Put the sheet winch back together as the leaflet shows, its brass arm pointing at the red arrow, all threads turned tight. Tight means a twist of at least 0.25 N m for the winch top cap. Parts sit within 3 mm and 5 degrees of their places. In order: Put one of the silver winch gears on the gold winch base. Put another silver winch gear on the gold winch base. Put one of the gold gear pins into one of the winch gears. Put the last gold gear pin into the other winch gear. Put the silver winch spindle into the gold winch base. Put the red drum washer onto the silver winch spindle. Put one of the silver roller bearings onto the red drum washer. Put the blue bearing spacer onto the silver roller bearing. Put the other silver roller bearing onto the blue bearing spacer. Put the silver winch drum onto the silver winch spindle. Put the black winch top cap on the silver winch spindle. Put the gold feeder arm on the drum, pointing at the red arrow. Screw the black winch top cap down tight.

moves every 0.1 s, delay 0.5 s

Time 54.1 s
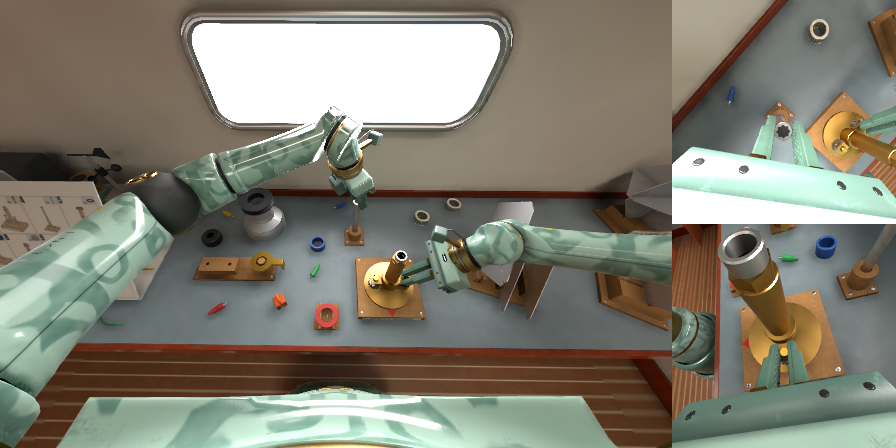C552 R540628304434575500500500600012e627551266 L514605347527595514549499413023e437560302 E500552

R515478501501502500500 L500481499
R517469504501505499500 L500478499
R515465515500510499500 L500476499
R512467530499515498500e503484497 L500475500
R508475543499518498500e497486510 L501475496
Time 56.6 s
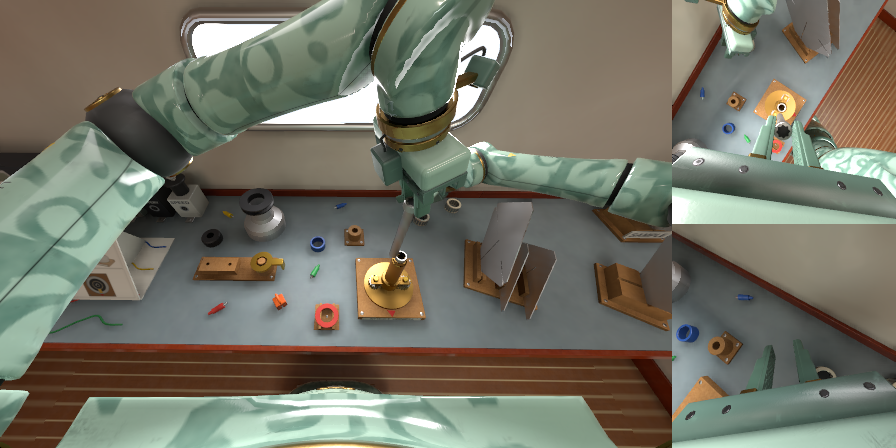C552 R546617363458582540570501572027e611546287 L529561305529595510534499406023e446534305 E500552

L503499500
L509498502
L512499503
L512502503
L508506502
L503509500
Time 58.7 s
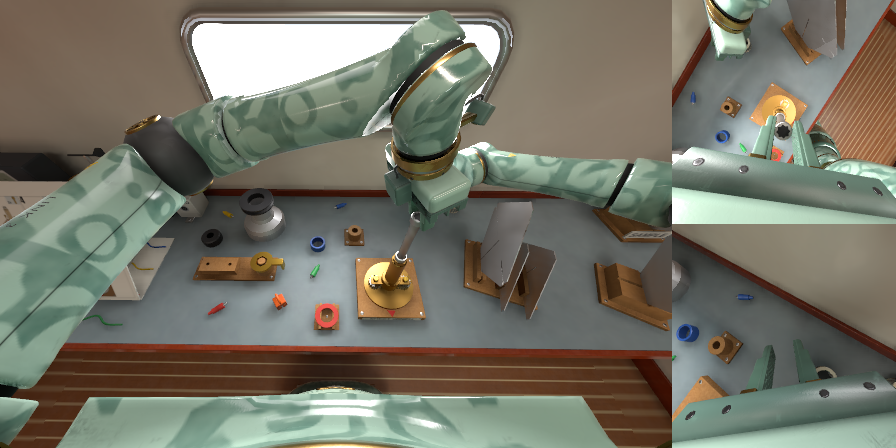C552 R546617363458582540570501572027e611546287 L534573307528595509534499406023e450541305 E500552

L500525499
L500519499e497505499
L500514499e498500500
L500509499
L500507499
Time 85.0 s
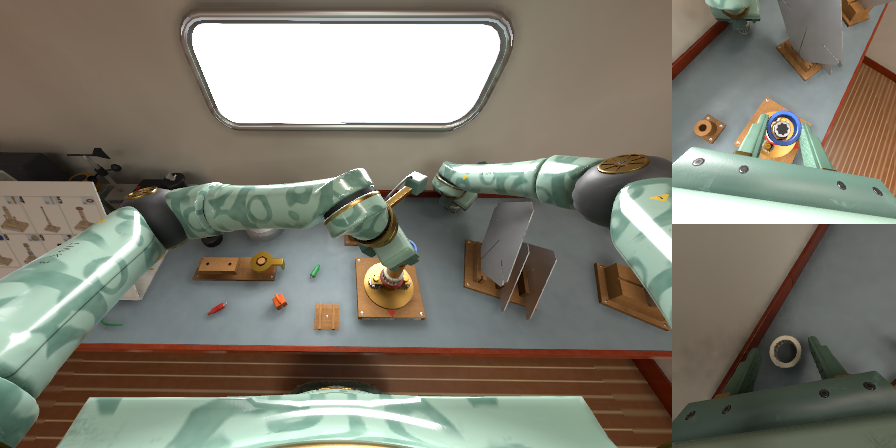C552 R597637377548578541564500423066e590553299 L534597307555581520534500406043e433567300 E500552

R500499499500500500460 L500525499
R501499500500500499490 L500521499
R501499500500500499490 L500516499
R500499500500500500490 L500512499
R499499499 L500508499
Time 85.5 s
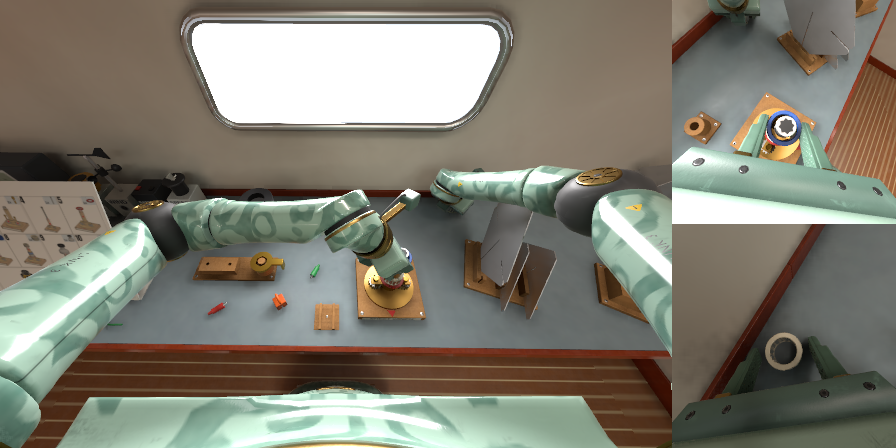C552 R597641377548578541564500424049e589555299 L534607307555581520534500406043e432572297 E500552

hold
hold
hold
L500500499500501500515
hold
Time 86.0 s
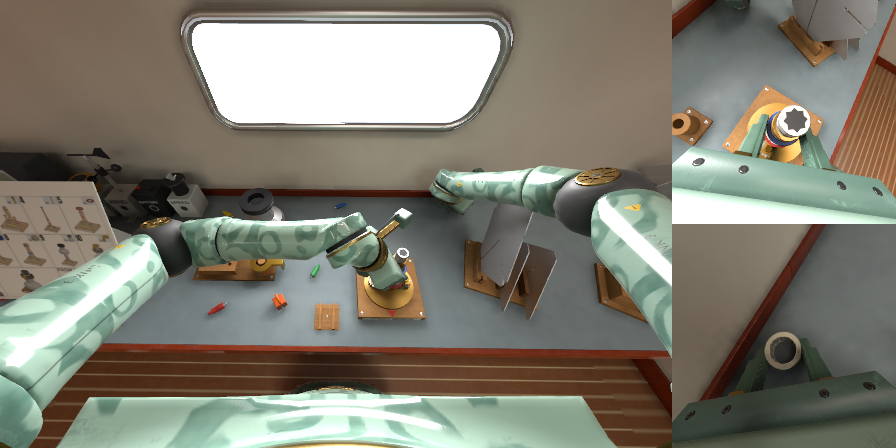C552 R597641377548577541564500424045e589555299 L534616307555581520534500406043e432577294 E500552

hold
hold
R499495499 L497495499
R497486496 L492488497
R490477489500498500500 L486480497500498500500
R479470479500497500500 L480473500500496500500
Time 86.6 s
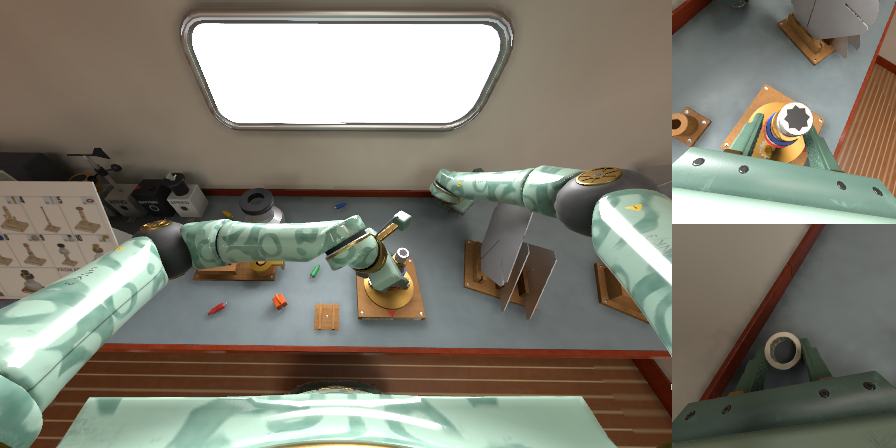C552 R597641377548578541564500424045e589555299 L533617307555581520534500406058e431577294 E500552

R472468470500496500500 L472472507500494500500
R469469466500496500500 L462477517500491500500
R468470464499496500500 L455484524500488500500
R466471464499495500500e503468497 L452490528500486500500
R466471464499495499500 L452495529500486500500
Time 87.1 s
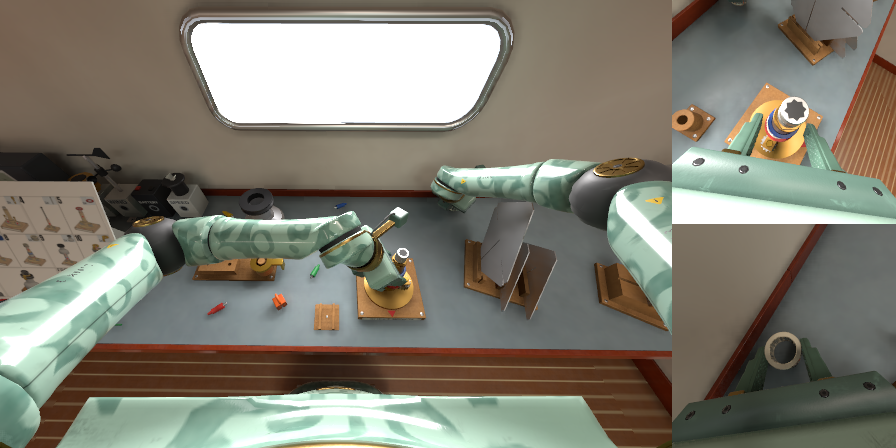C552 R595634374548577542566500425045e595546298 L529611306555581521535500406058e427573295 E500552

R466472463499495499500 L452498530500486500500
R466473463500494500500 L452499530500485500540
R466473463500494500500 L452500531500484500540
R466473463499495500500 L452501531500484500538
R465474462499495500500 L451503531500485500500
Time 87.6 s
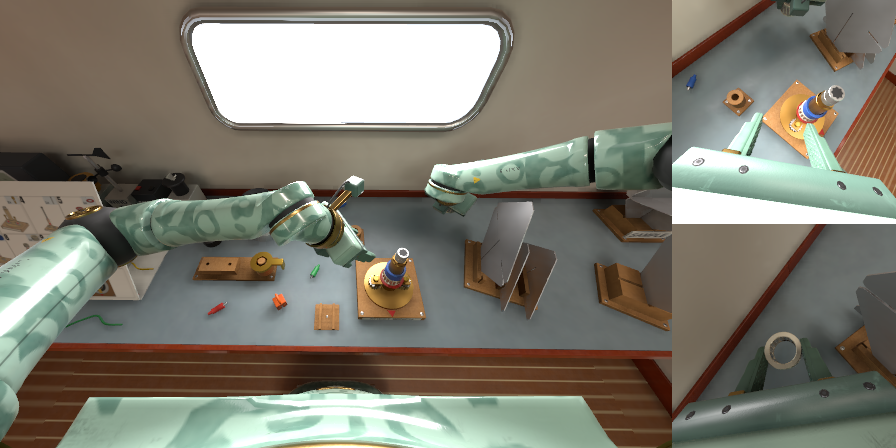C552 R578618356544577546572501431045e599529296 L508601316550581531553500415058e407568292 E500552

R465475462499494500500 L452504530501485500500
R465475462500494499500 L452504530501485500500
R464476462500495499500e471478505 L452504530501485500500
R464478461499496500500 L452504531501486500500
R465482462499496500500 L454505530500487500500
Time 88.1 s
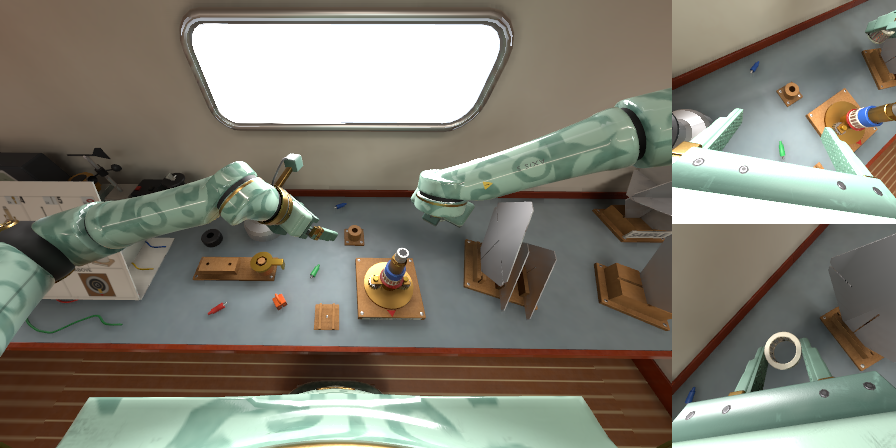C552 R563605338540577550578500438045e597519295 L485601331542580542572499431110e394566284 E500552

R466487463499496500500 L457505527500488500500
R472496470500496500500 L465504522501491501500
R482505481 L475503515501494501500
R492508491499499500500 L486501509
L495500503500499500500
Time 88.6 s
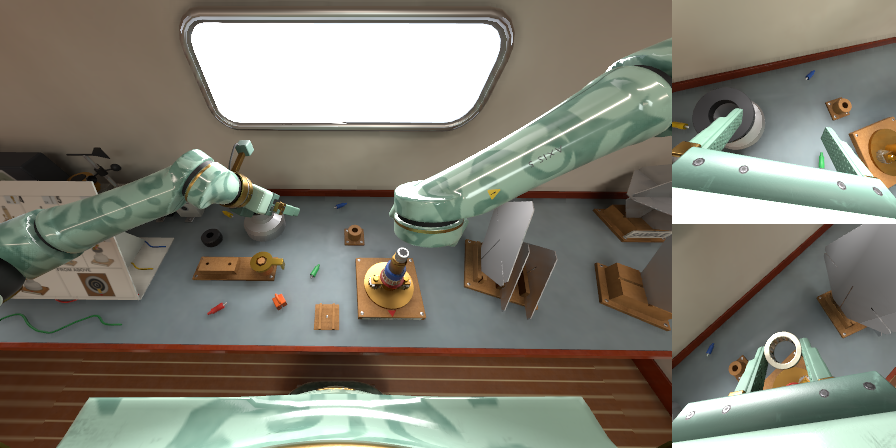C552 R543591316534577553584500446045e582507297 L457603348528580553589499454110e384564275 E500552

R499501499 L500499500
hold
hold
hold
hold
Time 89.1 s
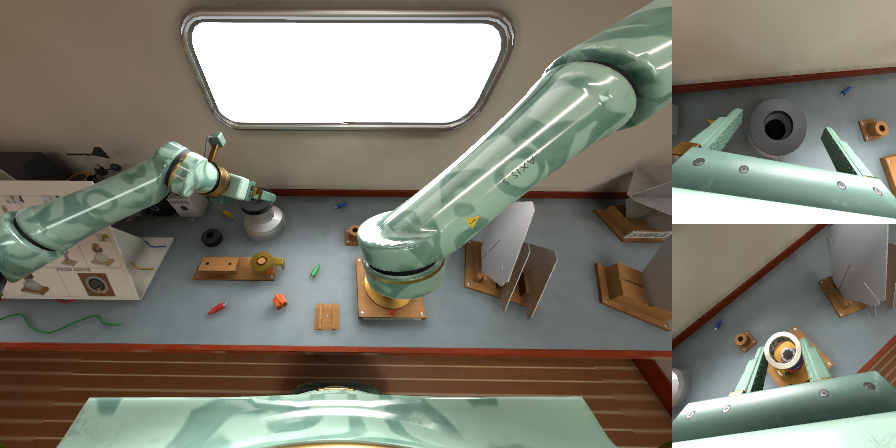C552 R534591305532577554586499450045e571507300 L442605357521580556594500465110e382563273 E500552

R501505499501500500500 L500507502
R501511499 L500515504
R500515499 L501521504500499500500
R500516499 L500521503
R500516499 L500517501
R500516499 L500511500
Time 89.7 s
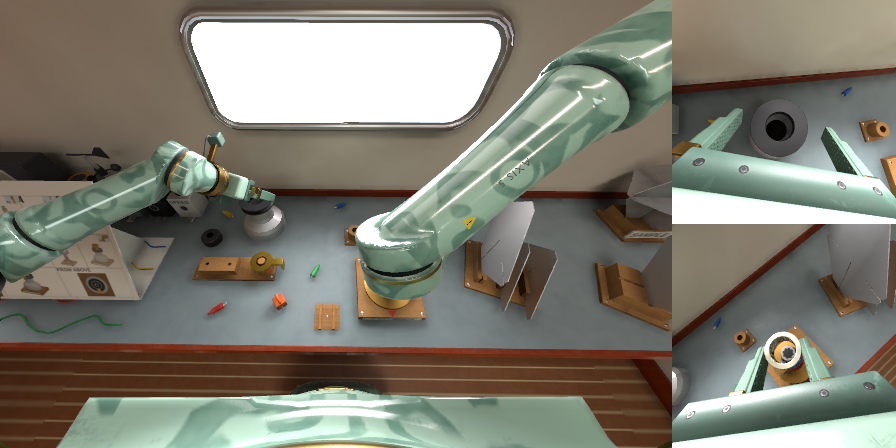C552 R533591305532578554586499450045e571508300 L442605356521580556594500465110e382563273 E500552

R500516500 L500506499
R500517500 L500502499500500500460
R500517499 L500500500500500500460
R500517500 L500499500500500500460
R500515500 L500499500500500500490
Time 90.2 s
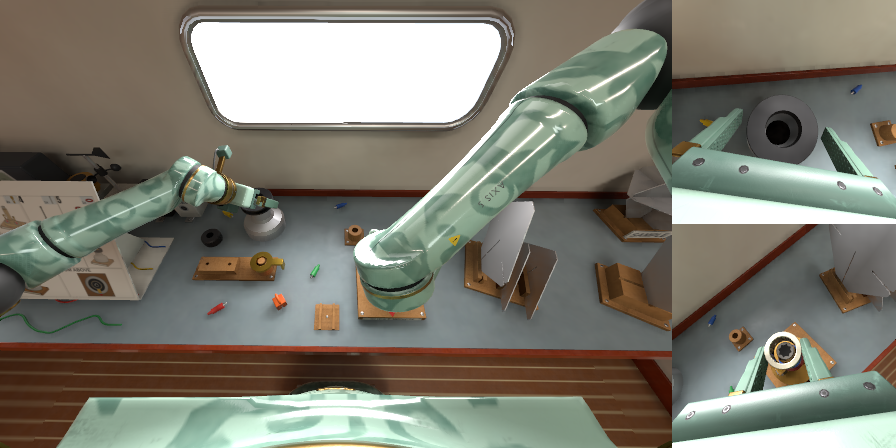C552 R534600305532577555586500450045e567514303 L442615358521580556594500466110e384568273 E500552

R500511499 L500499500500500500490
R500506499 L500499500500500500490
hold
hold
R500500500500500500515
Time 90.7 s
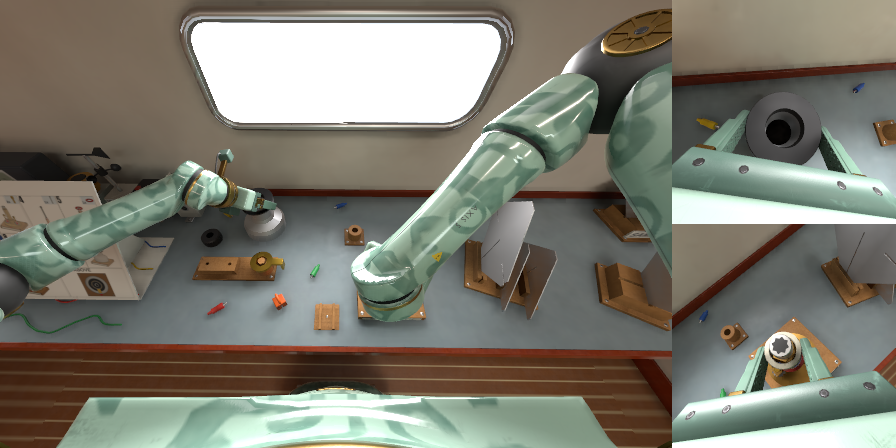C552 R534609305532577555586500450045e565521305 L442616358521580556594500466092e384568273 E500552

hold
hold
hold
R498496496 L501494500500501500500e499494501
R496489492 L504485500500502500500e498490503
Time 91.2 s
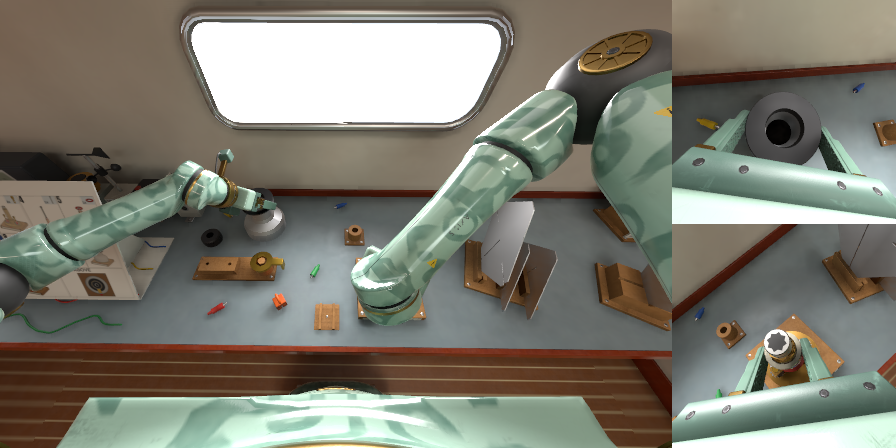C552 R534611305532577555586500450045e564523305 L443616358521580556594500466092e384568273 E500552

R495484490 L514474499501504500500
R497483493 L528466498501506500500
R505485503500499500500 L541462499501509500500
R515489518500497500500 L547464499501510500500
R524493530499496501500 L550467497501511499500
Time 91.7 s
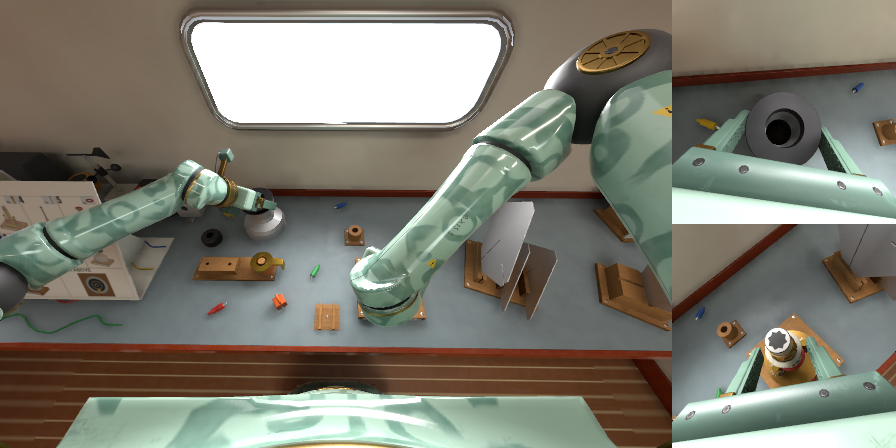C552 R533609304532577555587500450060e563522304 L443615358521580556593500465092e384567273 E500552

R529494538499495501500 L551469496500512499500
R531495541499495501500e550489483 L550470492500512500500
R531496542499495501500 L549470487501512500500
R531496543499494501500 L547470481501513500500
R531495543499494500500 L546470476501513499500
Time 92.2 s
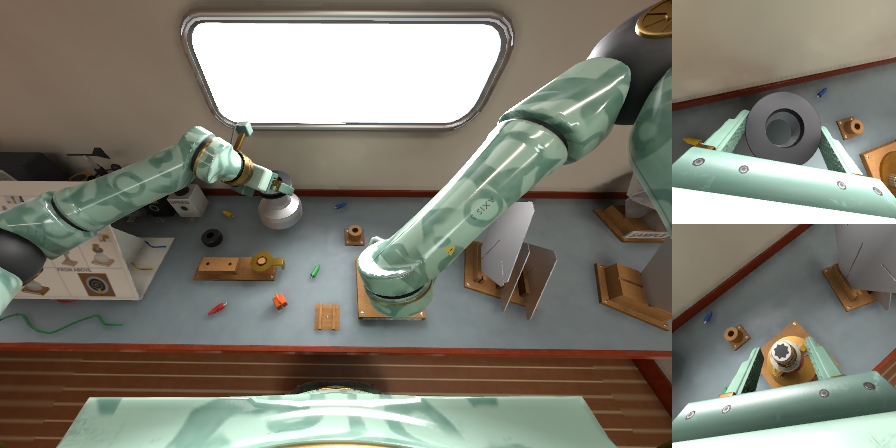C552 R536603307530577556588500452060e568517303 L461599358529580553588500452092e389562282 E500552

R531496542499494500500 L545472471500513499500
R531497542499494501500 L543474468500513500500
R531497542499494501500 L540475465500513500500
R532498542499494501500e522513488 L539476462501512500500
R530498540499495500500e518519492 L537476460501512499500
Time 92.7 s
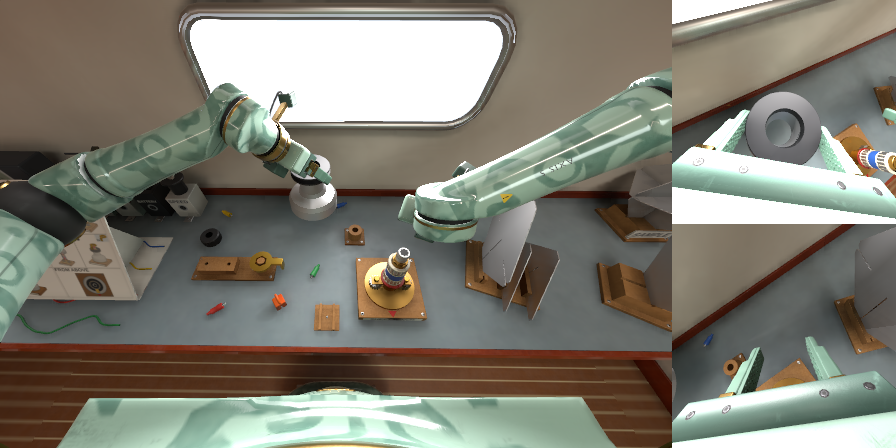C552 R551600329523580556592500461060e594512294 L487583352540580545575500434092e402556293 E500552

R528498537499496500500e512517496 L536478459500512499500
R522499531499497500500 L535481458499512500500
R515498522500498500500 L535482458500511500500
R508499511500498500500 L535487457500511499500
L533494459501510499500
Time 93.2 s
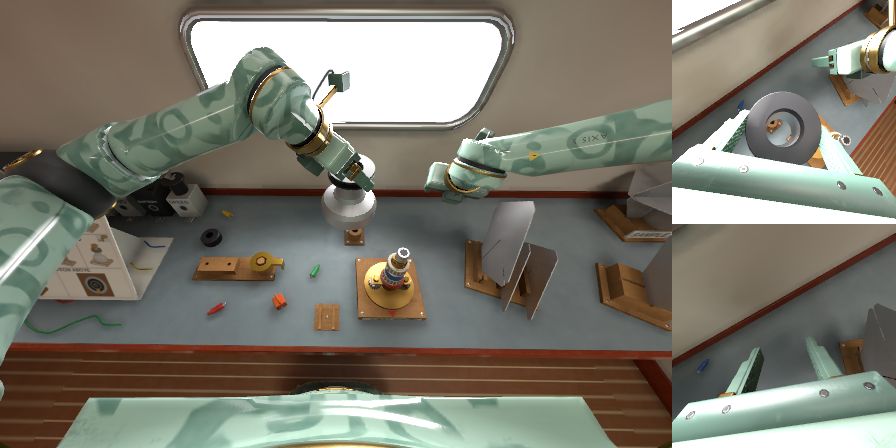C552 R567600352517581556596500471060e609517286 L509572335549580535558500418092e414549300 E500552

L525502469500507500500
L514508482500505500500
L505509492
hold
hold
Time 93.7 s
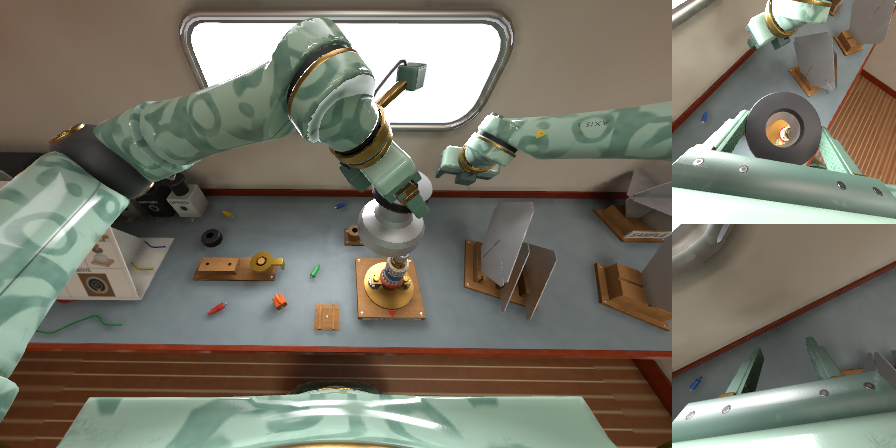C552 R576600365514582555597500476060e612522286 L530564312556580522538499408092e431543305 E500552

hold
hold
hold
hold
L499506499
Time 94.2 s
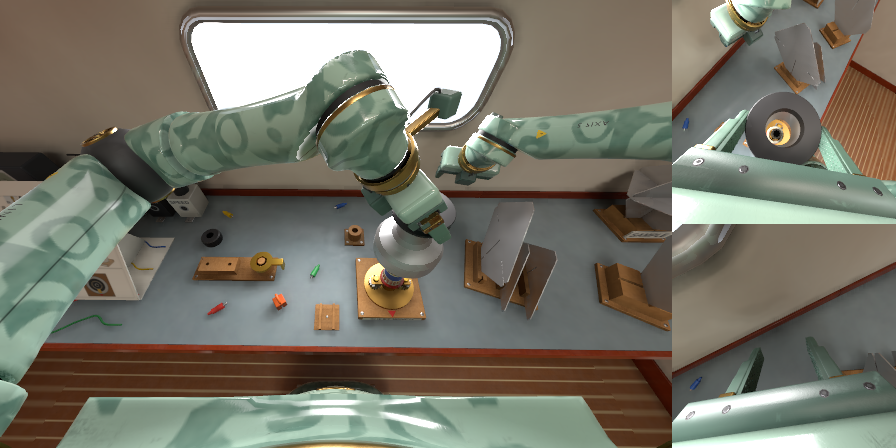C552 R576600365514582555597500476060e612522286 L534567307557580520534499406092e435545305 E500552

L499514499500500499500
L499522499
L499524499
L499523499
L499521499
L499519499
L499518499
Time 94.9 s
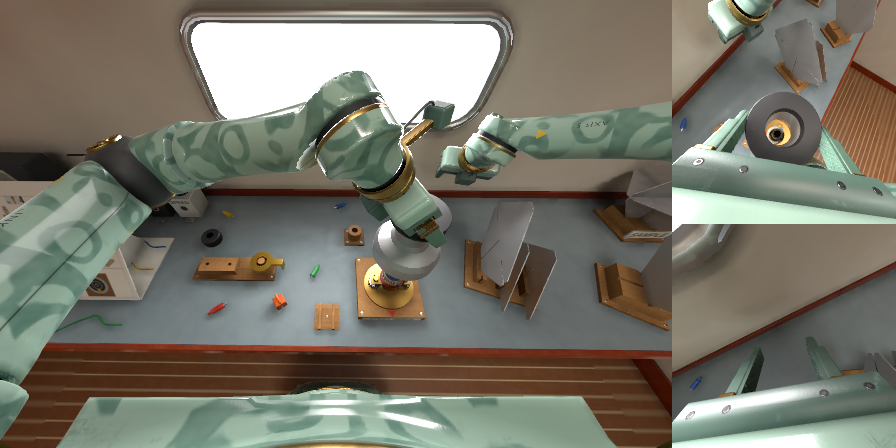C552 R576600365514582555597500476060e612522285 L534573307557579520534499406092e434549304 E500552

L499517499
L500518499
L500518499
L499518499
L499519499
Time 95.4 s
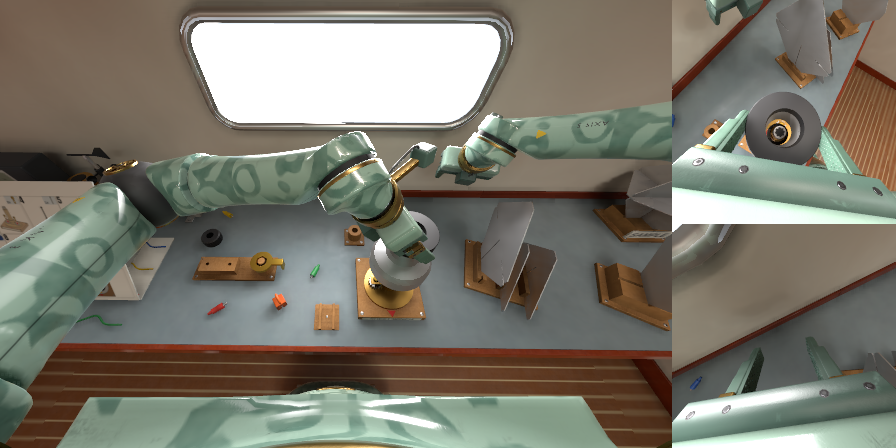C552 R576600365514582555597500476060e612522285 L534585307557579520534499406092e433557303 E500552

L499521499
L500522499
L500522499
L499518499
R500499500 L499514499
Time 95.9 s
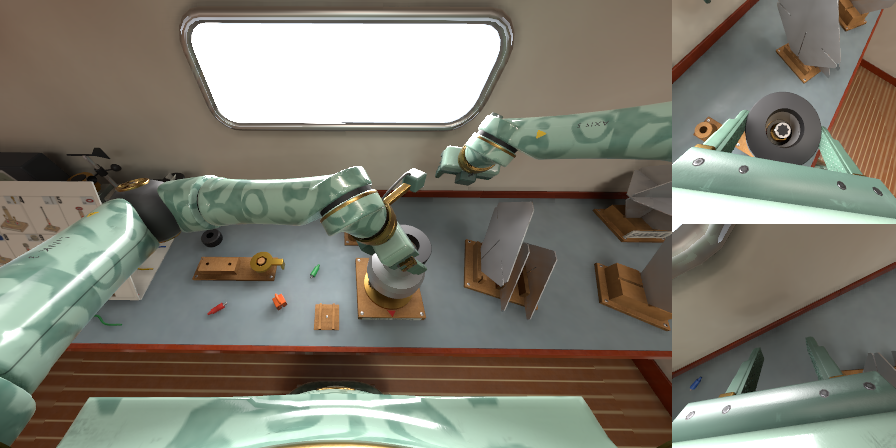C552 R576600365514582555597500476060e612522286 L534595307557580520534499406092e432562301 E500552

L499510499
L499508499
hold
L500500499
hold
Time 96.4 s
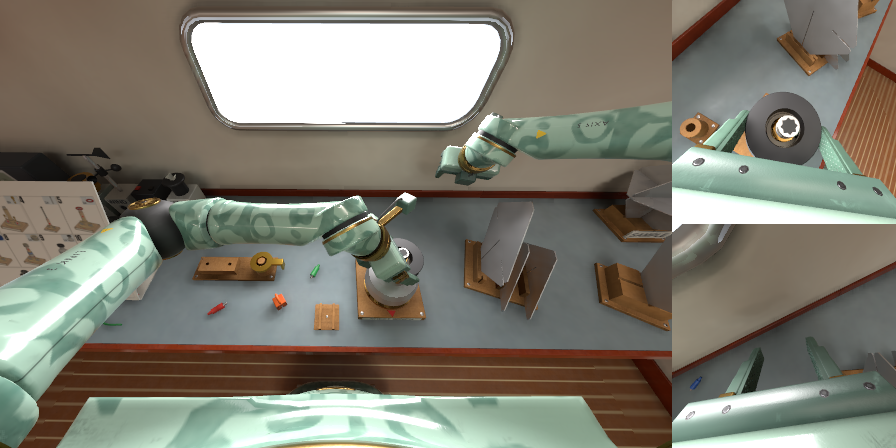C552 R576600365514582555597500476060e612522285 L534607307557580520534499406092e431569298 E500552

hold
L500501500500500500514
hold
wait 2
L497496498
L492489497
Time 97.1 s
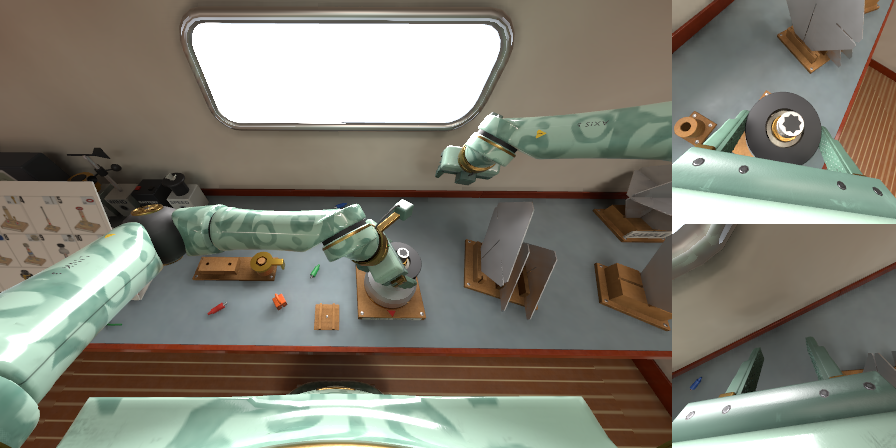C552 R576600365514582555597500476060e612522286 L534610307557579520534499406092e431571297 E500552

R495498498500499500500 L486481496
R487497495500497500500 L480475496500498500500
R474497491501494500500 L471477500500495500500
R462500486501490500500 L461484507500491500500
R453504483501487500500 L452493512500489501500
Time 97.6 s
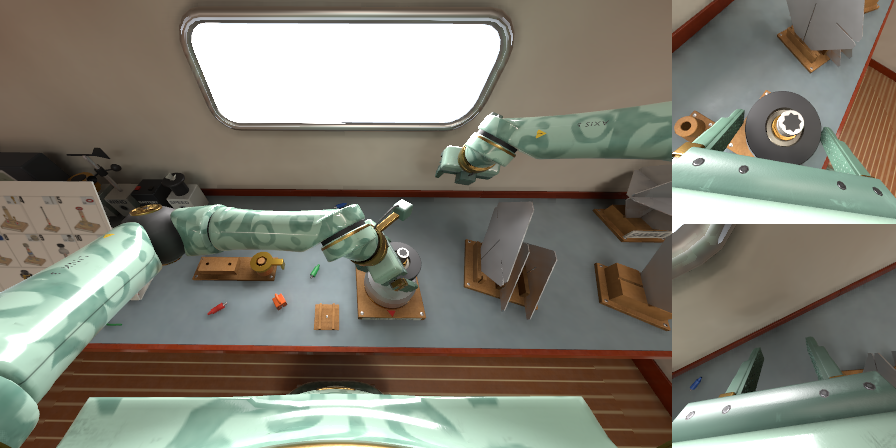C552 R576600365514582555597500476060e611522286 L532608307557579520534499406106e429571297 E500552

R449506482500486500500e485501512 L448501515499487501500
R448508481500485500500e483501513 L447506516499486500500
R447508481501483500500e482500513 L447509517500485500500
R447508481501482500500 L448511516500485500500
R448508480501482501500 L448512517500485501500
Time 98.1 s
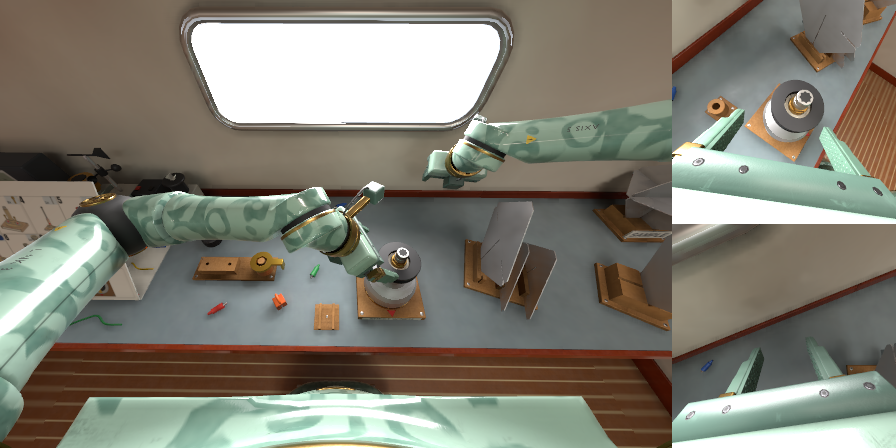C552 R564599361508582557599500487060e610522287 L518599308555579526543500410106e419566297 E500552

R448508480501482501516 L448512517500484501468
R448509480501482501500e474505514 L448513517500484500500
R447509480500482500500e472504514 L448514516500484500500
R448509480500482500500e472509513 L448515517500483501500
R448510480501481501500e472512512 L448515517500483501500
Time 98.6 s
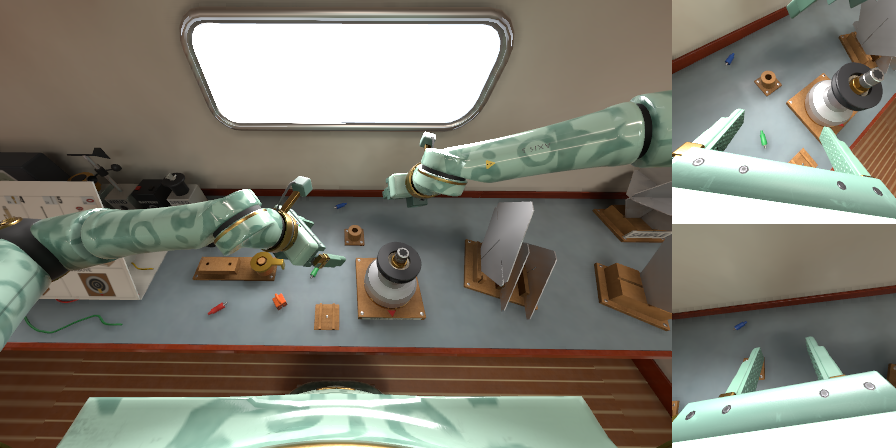C552 R536604350491581558599500516060e601523294 L490603316547580539565499424106e396565286 E500552

R449510480501481501500e470510511 L449515516500484500500
R448509480501482501500e470510509 L448515516500484500500
R448508479501483501500e468511508 L448516516500484500500
R449509479500483501500e466511507 L449516516500484501500
R450511479500483501500e465511505 L449517515500485501500
